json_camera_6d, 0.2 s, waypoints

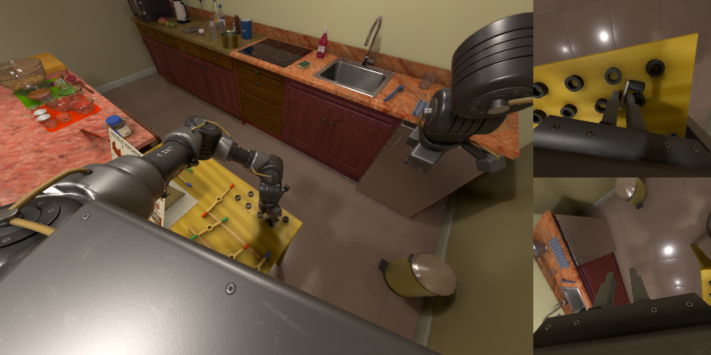R 392 -44 456, 42 28 86, -60 80 3, 26. L 14 164 783, 0 59 81, 45 72 -53, 14. Base. Head 22 54. Camera 763, 0 -59 -81
{"right": {"position": [0.392, -0.044, 0.456], "rotation": [0.681, 0.528, -0.507, -0.598, 0.801, 0.029], "gripper": 0.026}, "left": {"position": [0.014, 0.164, 0.783], "rotation": [0.891, -0.368, 0.267, 0.455, 0.717, -0.529], "gripper": 0.014}, "base": [0.000, 0.000, 0.000], "head": [0.384, 0.942]}

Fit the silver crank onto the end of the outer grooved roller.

{"right": {"position": [0.392, -0.044, 0.456], "rotation": [0.682, 0.532, -0.502, -0.600, 0.799, 0.032], "gripper": 0.026}, "left": {"position": [0.014, 0.171, 0.792], "rotation": [0.891, -0.369, 0.266, 0.454, 0.715, -0.531], "gripper": 0.014}, "base": [0.000, 0.000, 0.000], "head": [0.383, 0.942]}
